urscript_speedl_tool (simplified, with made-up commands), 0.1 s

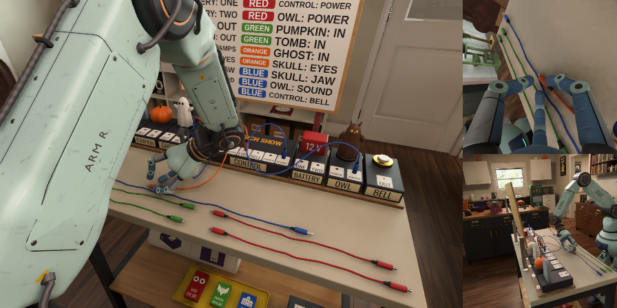R -199 461 549, -74 67 8, 66 74 -9, 23, tips 0 -19 146, 17 10 146, -17 10 146. Base. Camera 491, 0 56 83, 100 0 0

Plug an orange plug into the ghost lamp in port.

speedl(in_tool([0.002, 0.005, 0.025, 0.00, 0.00, 0.00]), a=5)
rq_move(214)
set_thumb([0.000, 0.000, 0.000])
set_index([0.000, 0.000, 0.000])
set_middle([0.000, 0.000, 0.000])
set_base([0.000, 0.000, 0.00])
